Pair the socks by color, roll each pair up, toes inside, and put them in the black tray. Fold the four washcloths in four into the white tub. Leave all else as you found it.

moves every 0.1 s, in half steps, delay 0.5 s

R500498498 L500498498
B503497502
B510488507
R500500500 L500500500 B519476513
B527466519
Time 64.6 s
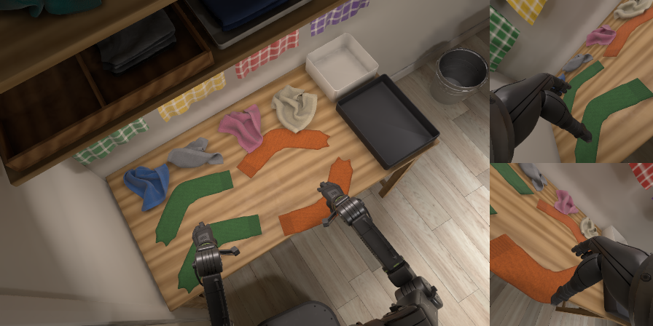C568 R543835347500600500460500592081t513490603i518589604m503590605r489590602l476588586e595789264 L446813309500600500540500408080t513510603i518411604m503411605r489410602l476412586e465796218

B533459523
B536456525
B536456525
B533460523
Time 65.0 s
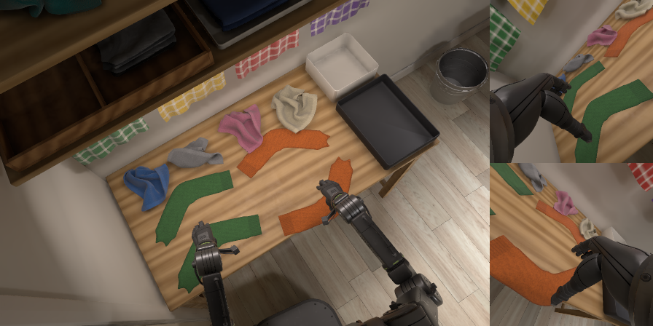C568 R542834348500600500459500591081t513490603i518589604m503590605r489590602l476588586e595789267 L446813310500600500541500409080t513510603i518411604m503411605r489410602l476412586e466796220

B527466519
B520475514
B511487508
hold
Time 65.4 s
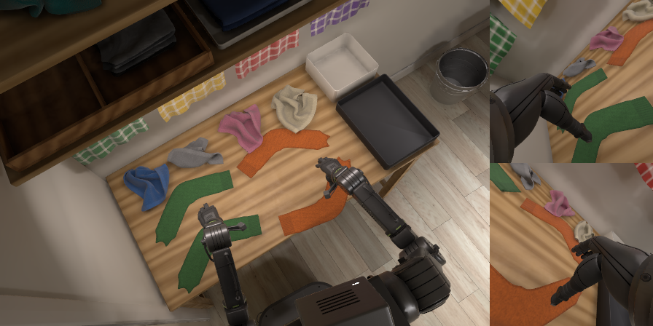C568 R543836373500600500452500588081t513490603i518589604m503590605r489590602l476588586e601789291 L450813327500600500548500412080t513510603i518411604m503411605r489410602l476412586e475796236

hold
hold
hold
hold
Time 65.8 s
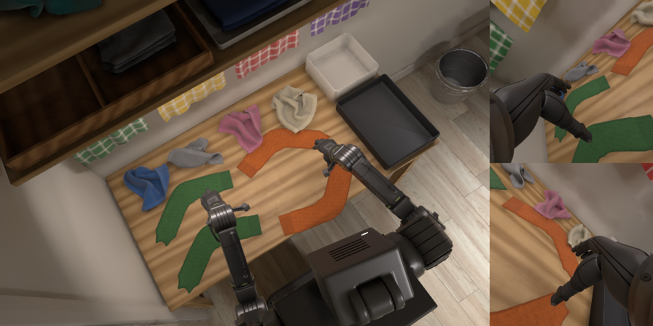C568 R542836389500600499448500585081t513490603i518589604m503590605r489590602l476588586e604789312 L452813339500600500552500415080t513510603i518411604m503411605r489410602l476412586e482796249

hold
hold
hold
hold
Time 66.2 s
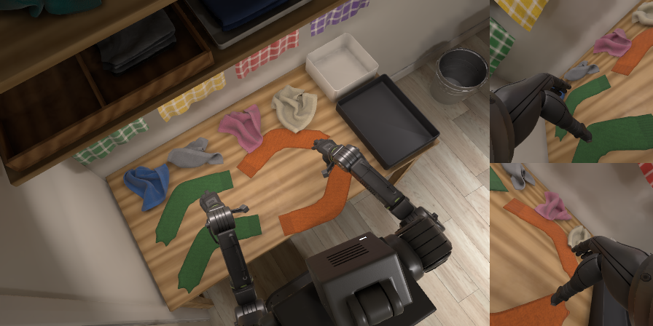C568 R541835388500600500447500585081t513490603i518589604m503590605r489590602l476588586e604789313 L451813337500600500553500415080t513510603i518411604m503411605r489410602l476412586e482796250

R484498486t500505501i500495501m500494500r500495500l500496502 L492504485500498500500t500495501i500505501m500506500r500506500l500504502e483500488
R469500474t500511501i500489501m500489500r500489500l500492504 L483512476500496500500t500489501i500511501m500511500r500511500l500508504e465502471
R447500459t500511501i500487501m500488500r500488500l500492504 L473520460500492500500t500489501i500513501m500512500r500512500l500508504e448502451
R432500445t500512500i500489500m500488500r500488500l500494503 L464526449500490500500t500488500i500511500m500512500r500512500l500506503e437498438
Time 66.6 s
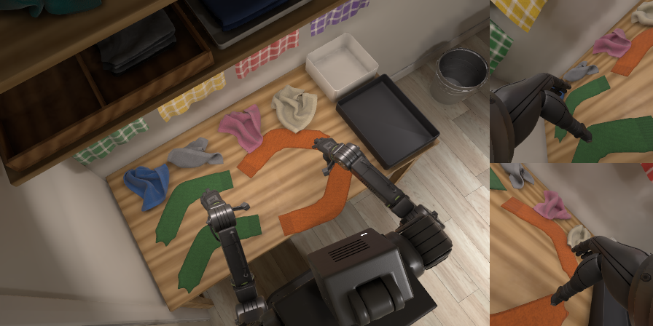C568 R542835389500600500448500585081t513490603i518589604m503590605r489590602l476588586e604789314 L451813339500600500552500415080t513510603i518411604m503411605r489410602l476412586e482796251

R423500436t500508501i500497500m500498500r500495500l501495502 L461530441500488500500t500492500i500503500m500502500r500506500l501505502e442494432
R421502436t500501500m500499500r500499500l501500500 L459532440500488500500t500499500m500501500r500501500l501500500e460496437
R423504436t500500499i500501500m500499500r500498500l500496501 L461534441500488500500t500499500i500499500m500501500r500502500l500504501
R423506438t501513499i500493500m500495500 L463534443500488500500t500487499i500507500m500505500r500502500
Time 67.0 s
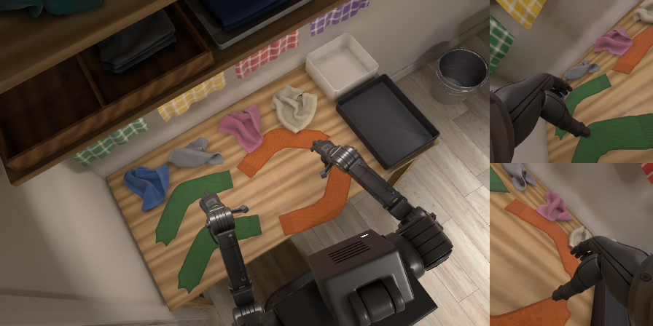C568 R539835387500600500448500585071t513498605i518580606m503581605r490582602l476582589e603790313 L450814336500600500554500416070t513502605i518420606m503419605r489418602l476418589e480796248

R423506438t500500499i500499500m500498500r500498500l500499500e451512476 L463536445500488500500t500499500i500501500m500502500l500501500
R423506438t500505500i500498500m500497500l500499500e463506491 L463538445500488500500t500495500i500502500m500503500l500501500
R423508438t499495500i500501500m500499500e473502509 L463540445500486500500t500505500i500499500m500501500
R425512438e470502510 L464540445500486500500
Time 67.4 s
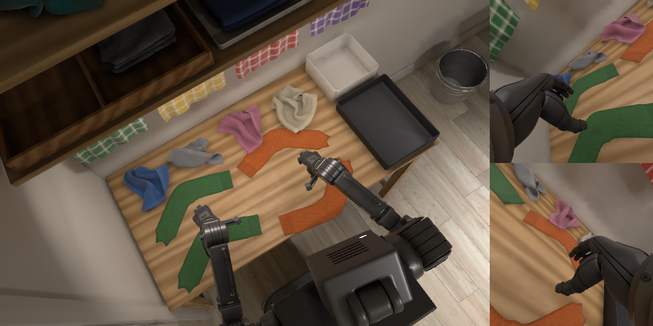C568 R527836377500600500448500585057t513506605i518574606m503576605r490574602l477577591e596793308 L444819327500600500559500419056t513494605i518426606m503424605r490426602l477423591e471795237

R425514438t500497500e466500512 L466542447500488500500
R425514438e464498516 L466544447500488500500
R425516438e460498515 L466546449500488502500
R427520439e451500502 L468548452500488502500
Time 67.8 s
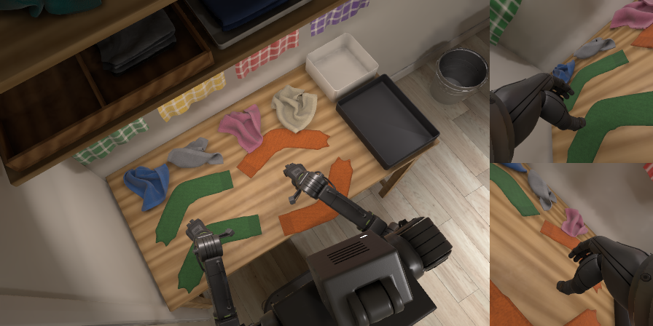C568 R512837365500600500448500585049t513510604i518572606m503572605r490572602l477574591e588796303 L436826317500600500565500424048t513489605i518428606m503429605r490428602l477426591e470795228

R427524441 L469552454500488500500
R427528441 L471554456500488500500
R429532441 L473558458500488500500
R431538443 L477560461500486502500
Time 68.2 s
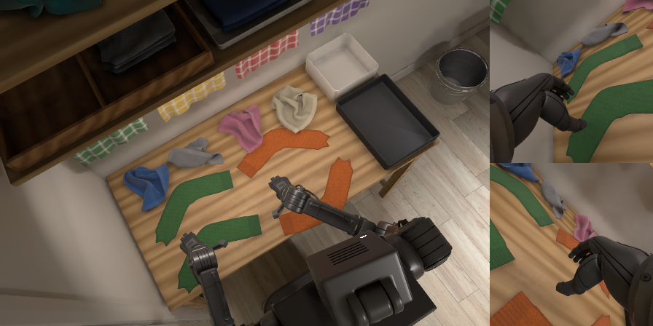C568 R499840354500600500448500585052t513507604i518572606m503571605r490572602l477574592e582796305 L430834307500600500571500430051t513493604i518428606m503429605r490428602l477426592e471794220

R436548446e440490495 L480564467500486502500
R442556450e444486515 L485566472500488502500
R454562462e450484528 L491564479500490500500
R467564472e454482531 L494558485500490500500
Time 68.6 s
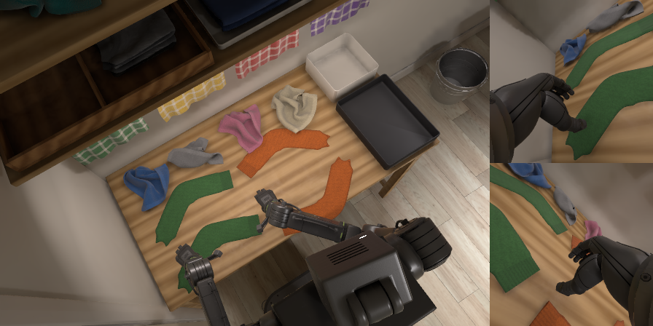C568 R486844344500600500448500585052t513507604i518572606m503571605r490572602l477574592e573796303 L425844299500600500576500435051t513493604i518428606m503429605r490428602l477426592e472794216

R482558484e464482530 L497548492500492500500
R493544491e473486525 L500536496500494502500
R500526498e486490516 L502520498
L502508498
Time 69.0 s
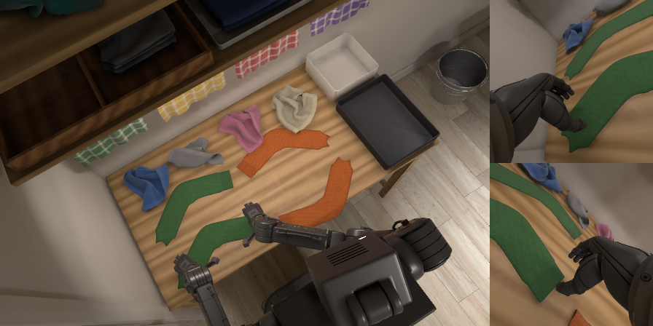C568 R474853334500600500448500585052t513507604i518572606m503571605r490572602l477574592e562795301 L421855294500600500581500441051t513493604i518428606m503429605r490428602l477426592e475794215

hold
hold
hold
hold
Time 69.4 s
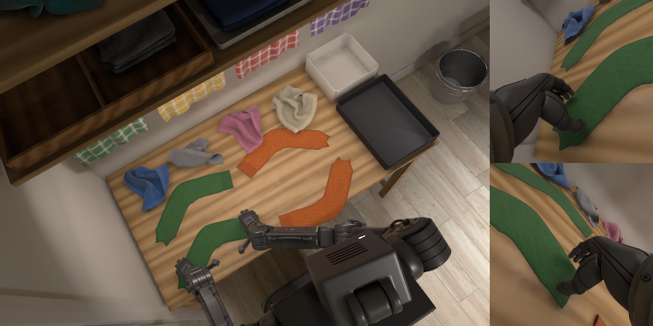C568 R471862331500600500448500585052t513507604i518572606m503571605r490572602l477574592e554792306 L420863292500600500583500444051t513493604i518428606m503429605r490428602l477426592e476795218

hold
R504498499 L502496498500498500500
hold
hold
L504498500
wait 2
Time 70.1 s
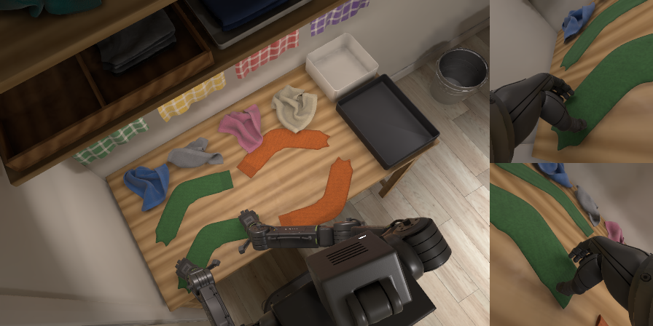C568 R471864331500600500448500585052t513507604i518572606m503571605r490572602l477574592e554791307 L420864292500600500583500445051t513493604i518428606m503429605r490428602l477426592e477795219

R502504502 L502502500
R504508502e495496509 L504508502
R503512504e494494513 L503510504
R503512504e494494515 L503510504
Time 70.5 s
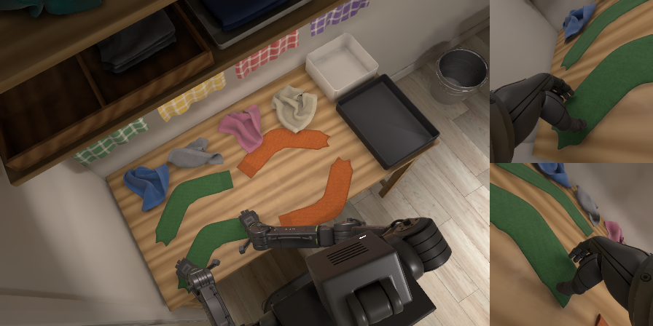C568 R471864331500600500448500585052t513507604i518572606m503571605r490572602l477574592e554791307 L420864292500600500584500446051t513493604i518428606m503429605r490428602l477426592e477795219

L504506502
hold
hold
hold
